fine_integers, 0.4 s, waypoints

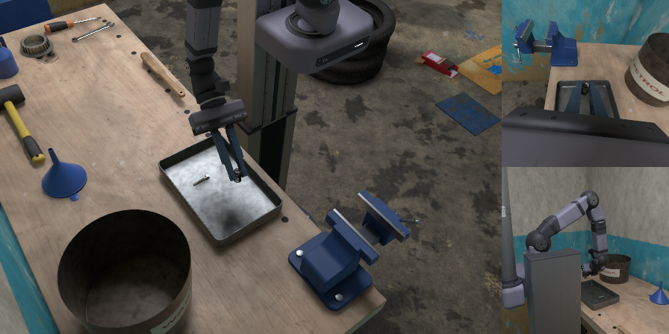R 245 -356 129, 79 -14 -59, -18 -98 -1, 17. Camera 797 -747 956, -51 40 -76, 59 81 3
24515,-35640,12851,27263,-2543,13774,1715

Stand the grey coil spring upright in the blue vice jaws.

36055,-25406,11602,27806,-901,14065,0
